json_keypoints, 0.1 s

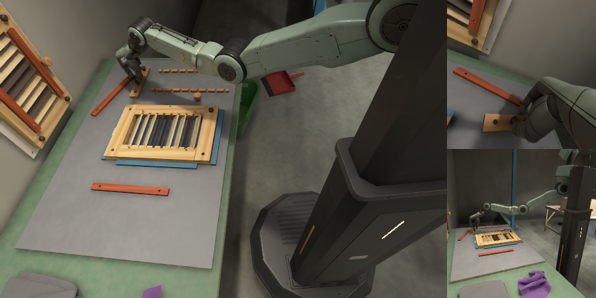R 539 691 73, 4 5 -100, 64 77 6, 13, tips 19 33 149, 20 79 150, 8 52 90, -13 49 79. Base. Camera -354 314 746, 58 5 -81, -5 -99 -10
{"arm": {"points": [534.9, 685.6, 193.2, 528.6, 678.6, 72.4, 549.9, 704.3, 74.4], "thumb": [19.4, 33.0, 148.6], "index": [20.4, 78.9, 149.7], "middle": [8.3, 52.3, 89.9], "ring": [-13.1, 48.6, 79.5]}, "base": [0.0, 0.0, 0.000]}

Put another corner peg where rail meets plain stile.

{"arm": {"points": [534.9, 685.7, 187.8, 528.4, 678.5, 67.0, 550.1, 704.7, 69.1], "thumb": [19.6, 33.1, 148.7], "index": [19.8, 79.1, 149.6], "middle": [8.2, 52.2, 89.9], "ring": [-13.1, 48.6, 79.6]}}
